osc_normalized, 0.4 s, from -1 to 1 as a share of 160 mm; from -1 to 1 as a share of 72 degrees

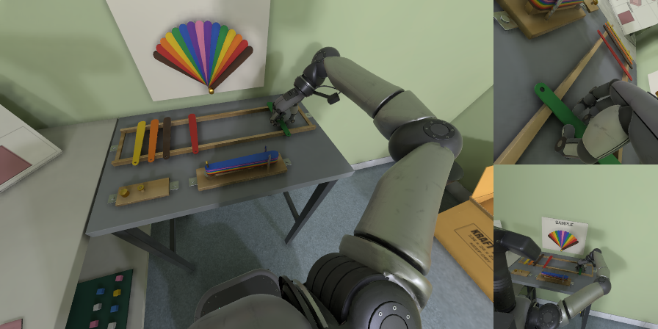R 510 -290 11, 0 0 -100, 10 100 0, 7, tips 14 25 91, 15 53 92, 6 36 62, -8 34 56. Base. Camera 121 -28 388, 58 -21 -79, -34 -94 0

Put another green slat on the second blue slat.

[0.000, 0.000, 0.000, 0.000, 0.000, 0.000, 0.90, -0.001, 0.009, -0.011, 0.005, -0.012, -0.015, 0.000, -0.001, -0.012, 0.000, -0.001, -0.009, 0.000, 0.000, 0.000]
